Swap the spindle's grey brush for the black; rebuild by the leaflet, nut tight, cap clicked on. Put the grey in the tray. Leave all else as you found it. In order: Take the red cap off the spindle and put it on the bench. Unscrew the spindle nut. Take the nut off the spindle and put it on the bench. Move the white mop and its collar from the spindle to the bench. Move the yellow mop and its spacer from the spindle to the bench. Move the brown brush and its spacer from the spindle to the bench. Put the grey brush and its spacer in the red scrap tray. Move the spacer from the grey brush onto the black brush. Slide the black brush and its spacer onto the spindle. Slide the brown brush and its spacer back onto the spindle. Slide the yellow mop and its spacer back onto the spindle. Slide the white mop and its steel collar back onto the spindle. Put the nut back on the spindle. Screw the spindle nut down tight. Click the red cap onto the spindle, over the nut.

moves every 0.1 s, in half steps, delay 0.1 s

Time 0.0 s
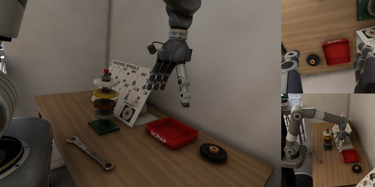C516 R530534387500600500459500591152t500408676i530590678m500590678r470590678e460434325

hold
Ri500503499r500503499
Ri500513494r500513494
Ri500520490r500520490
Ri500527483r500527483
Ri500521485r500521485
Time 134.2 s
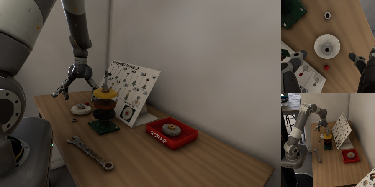C516 R432570450500600500400500499118t500429676i530619662m500570678r470625657e445450367

R500536500
R500550500m500496500
R502554499t500500501
R502548499t500503501i500504497m500492501r500498502
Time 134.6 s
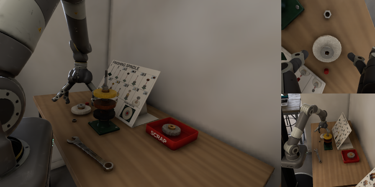C516 R431577451500600500400500499110t500433676i530619662m500566678r470625657e446452370

R502538499t500499500i500506495m500498500r500499500
R500520500t500505500i500503497m500492500r500498502
R500504500t500500499i500503497m500502499r500502498
hold
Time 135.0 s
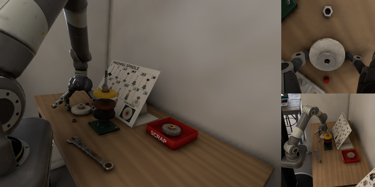C516 R432586451500600500400500499104t500434676i530623659m500561679r470622660e446455374

Rr500503497
Rt500504500m500495500
Rt500506500m500495500
Rt500506500m500495500
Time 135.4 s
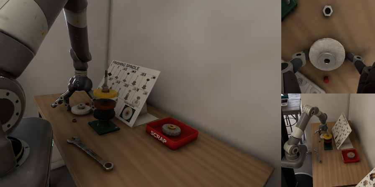C516 R432585451500600500400500499104t500434676i530625657m500562678r470622659e446455374

Rm500495500
Rt500498500m500495500
Rt500497500m500495500
Rt500499500m500499500
Rt500506500i500498502m500493500r500502498
Rt500511500i500493506m500486499r500498502
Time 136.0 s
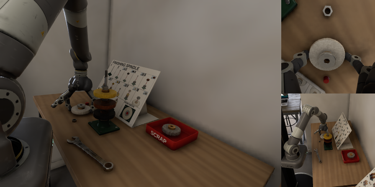C516 R432585451500600500400500499095t500437676i530625657m500554678r470622660e446455374

Rt500513500i500493506m500481498r500494505
Ri500492506r500492506
Rt500514500i500492506m500480498r500492506
R500498500i500492506r500494505
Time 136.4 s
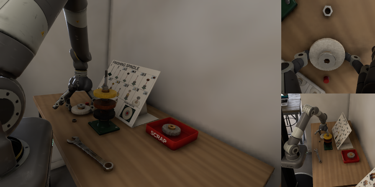C516 R432585451500600500400500499090t500439676i530618663m500552678r470616665e446455374

R500490500i500492505m500480498r500493505
R500478500i500492505r500496503
R501454497500508500500i500492505r500498501
R505432496500518500500i500492505
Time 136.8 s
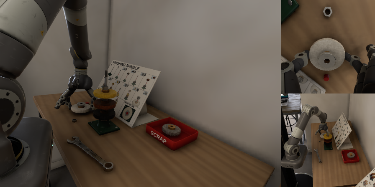C516 R432582450500600500400500500090t500440676i530606670m500552678r470608671e446454373

R510408492500534500500i500493504
R518390485500548500500
R526382478500558500500e480456435
R534384470498566501500
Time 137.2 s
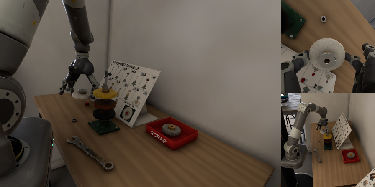C516 R435561448500600501404500529090t500440676i530599675m500552678r470603673e445446363

R540390464498570501500
R550396458497574499500
R556402451497574499500
R562408449498574501500
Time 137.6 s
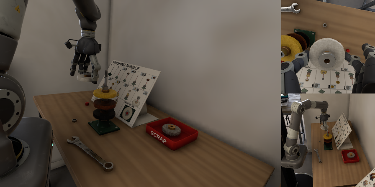C516 R445537439500600501434499575090t500440676i530599675m500552678r470603673e442438347

R568416443498570501500
R573424439498564501500
R571440437497554499500
R568458441497542499500
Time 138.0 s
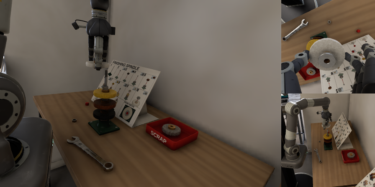C516 R460519427500600501479499598090t500440676i530599675m500552678r470603673e441433332

R552484457498528501500
R531506475498516501500
R515510490
hold
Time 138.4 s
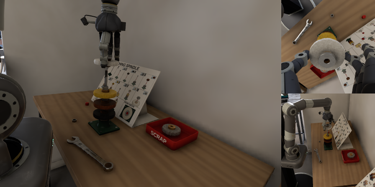C516 R469516419499600501498499600090t500440676i530599675m500552678r470603673e441432325

R499498498497500499500
hold
R500500500
R500502500
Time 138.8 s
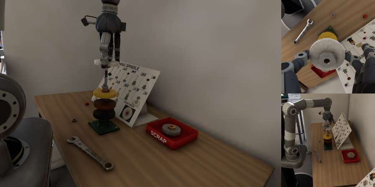C516 R469517418500600500498500600090t500440676i530599675m500552678r470603673e441432325

R500508500
R497516499
R499520498
R500520500
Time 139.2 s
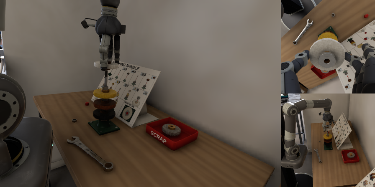C516 R469519418500600499498501600090t500440676i530599675m500552678r470603673e441432325

R500524500
R500530500
R500528500
R499524498
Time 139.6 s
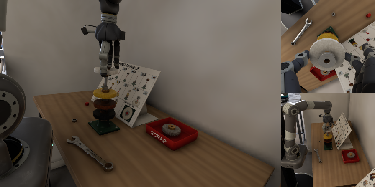C516 R469526418500600499498501600090t500440676i530599675m500552678r470603673e442432327

R499520498502500499500
R500520500
R500526500
R502530499
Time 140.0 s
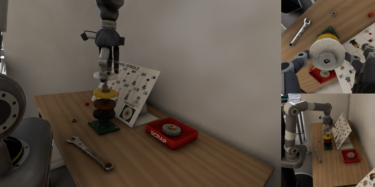C516 R469531418500600500498500600090t500440676i530599675m500552678r470603673e442432328

R502528499
R500522500
R500512500
hold
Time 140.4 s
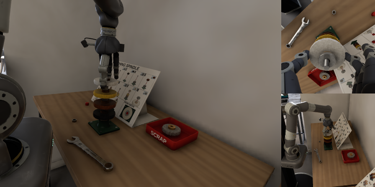C516 R469537418500600500498500600090t500440676i530599675m500552678r470603673e443433330

hold
hold
R500502500t500510500i500499500m500485499r500504498
Rt500503500m500495500r500501499
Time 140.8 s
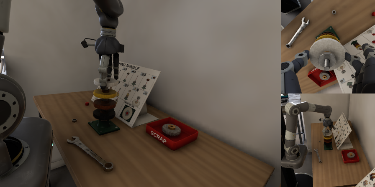C516 R469537418500600500498500600090t500440676i530599675m500552678r470603673e443433330

R500502500t500499500i500501500m500501500r500499500
Rt500498500i500501500m500502500r500499501
Rt500497500m500503500r500496502
Rt500496500m500504500
Rt500488500i500512492m500513500r500511493
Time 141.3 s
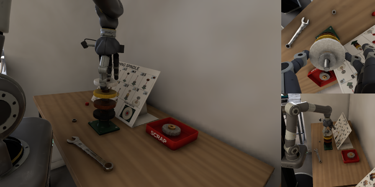C516 R469537418500600500498500600094t500438676i530599675m500555678r470604673e443433330

R499496498t500490500i500519488m500513500r500516490
R499482498t500494500i500520487r500514491
R500468500i500514490r500508494
R500464500i500507494r500506495
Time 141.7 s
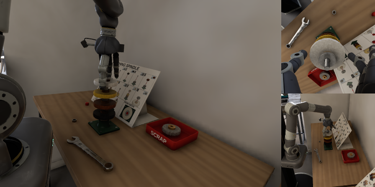C516 R469537418500600500498500600115t500429676i530613666m500567678r470613667e442432329

R500468500i500504496r500507494
R500482500
Ri500502498
Rr500505496
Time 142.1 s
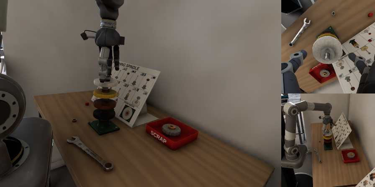C516 R469529418500600500498500600118t500428676i530623658m500569678r470620661e442432327

hold
R502496499t500505500m500496500
R500480500t500512500m500488500
R496468500m500488500
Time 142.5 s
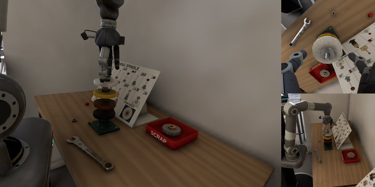C516 R469529418500600500498500600116t500429676i530624657m500568678r470624657e442432327

R477480502t500509500m500488500
R456502508t500505500m500488500
R432538513502500499500t500505500m500488497
R416568514504500500500t500506500m500488492
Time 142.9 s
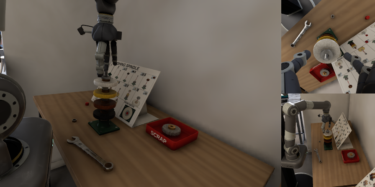C516 R464526419500600500498500600090t500440676i530624657m500553678r470625657e441432326

R413590513t500508500m500487485
R418604514504500500500t500509500m500488486
R425614511507500502500t500511494m500489491
R434618507507500502500t500511489m500490496
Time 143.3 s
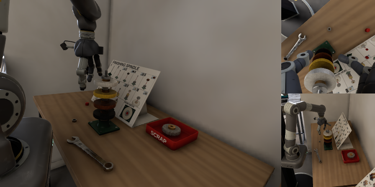C516 R446544422500600502498498600065t500447676i530624657m500535664r470625657e440433332

R452618507t500512485m500494499e491518561
R466612506504500500500t500512487m500496500
R481584501t500509492m500498500
R493554498504498500500t500507496
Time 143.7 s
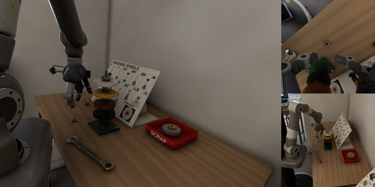C516 R434570424500600505499495600040t500463662i530624657m500526660r470625657e438437346

R499526498t500505499
R500508500503500501500t500505501
Rt500498501i500499501m500497499r500499501
Rt500502501i500501500m500500499r500499500
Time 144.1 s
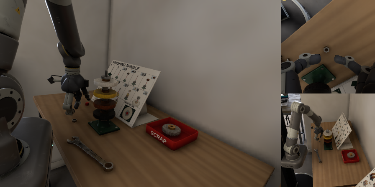C516 R433578424500600506498494600032t500470657i530624657m500525660r470625657e438439350

R502502499t500502500m500501500r500500499
R502518499500504500500r500501499
R502536499500506500500
R500544500500504500500
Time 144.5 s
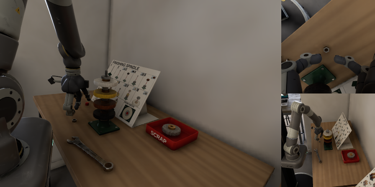C516 R434579424500600507499493600030t500472658i530624657m500525660r470624657e438439351

R500542500
R501532497500502500500
R501522497
R500510500
